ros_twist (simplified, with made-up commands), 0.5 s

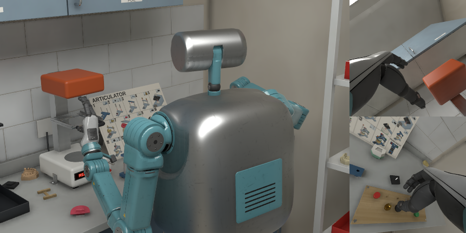R 541 -489 1049, -1 0 -100, 96 -27 -1, 37, tips 15 21 124, 23 73 126, 6 73 125. L 497 217 1236, 97 -6 22, 23 8 -97, 96, tips 15 12 123, 21 -106 124, 4 -106 125. Base. Camera -1039 915 1735, 78 -56 -29, -58 -81 -1

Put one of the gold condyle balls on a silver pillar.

right_twist: {linear: {x: -0.006, y: -0.004, z: -0.036}, angular: {x: 0.00, y: 0.00, z: -0.01}}
right_gripper: {position: 0.036}
right_thumb: {thumb_x: 0.000, thumb_y: 0.000, thumb_z: 0.000}
right_index: {index_x: 0.000, index_y: 0.000, index_z: 0.000}
right_middle: {middle_x: 0.000, middle_y: 0.000, middle_z: 0.000}
left_twist: {linear: {x: 0.000, y: 0.000, z: 0.000}, angular: {x: 0.00, y: 0.00, z: 0.00}}
left_gripper: {position: 0.096}
left_thumb: {thumb_x: 0.000, thumb_y: 0.000, thumb_z: 0.000}
left_index: {index_x: 0.000, index_y: 0.000, index_z: 0.000}
left_middle: {middle_x: 0.000, middle_y: 0.000, middle_z: 0.000}
cmd_vel: {linear: {x: 0.000, y: 0.001}, angular: {z: 0.000}}
